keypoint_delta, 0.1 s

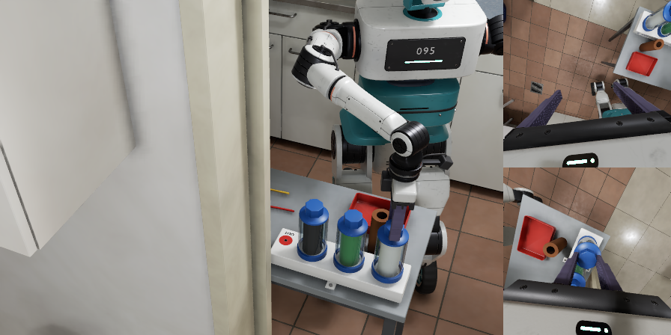R 304 1046 1020, 0 100 0, -13 0 -99, 44. L 675 847 1236, 0 100 0, -100 0 -3, 128. Base. Camera 1248, -2 64 77, 100 3 0

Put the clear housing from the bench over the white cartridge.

R500502500516500481487500518 L500500500 B500500500
